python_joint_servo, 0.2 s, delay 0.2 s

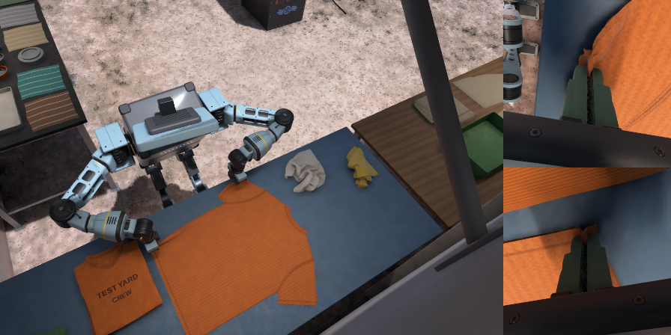R joints 118 58 -96 115 85 -83 -33, 462 -279 823, 0 0 -100, -100 0 0, 3. L joints 121 59 -99 141 82 -84 -7, 344 224 836, 0 0 -100, 100 1 0, 3. Torso joints 353. Base. Camera 1119 -246 2323, -46 33 -83, 51 86 6
right.servo_j([2.060, 1.019, -1.679, 2.015, 1.484, -1.446, -0.570])
right.gripper.move(0.003)
left.servo_j([2.107, 1.031, -1.732, 2.452, 1.439, -1.467, -0.130])
left.gripper.move(0.003)
torso.move(0.353)
base.move(0.000, 0.000, 0.000)

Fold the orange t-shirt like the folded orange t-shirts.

right.servo_j([2.096, 1.003, -1.647, 1.985, 1.530, -1.492, -0.590])
right.gripper.move(0.004)
left.servo_j([2.210, 1.009, -1.628, 2.367, 1.626, -1.552, -0.201])
left.gripper.move(0.004)
